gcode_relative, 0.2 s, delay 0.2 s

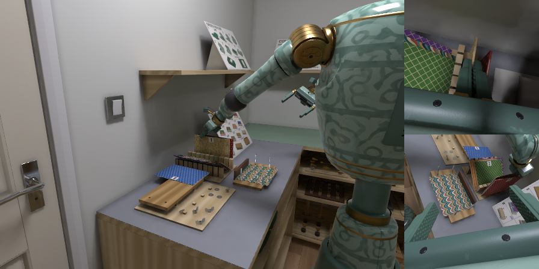R 469 151 330, -39 77 -50, 56 63 54, 110. L 517 609 160, 27 63 -73, 93 -38 1, 3. Base. Camera -780 484 507, 96 9 -25, 10 -100 0

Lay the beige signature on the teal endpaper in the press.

T2 G91 G1 X-2.9 Y1.1 Z32.0 A-0.2 B-0.3 C0.0 S0.4
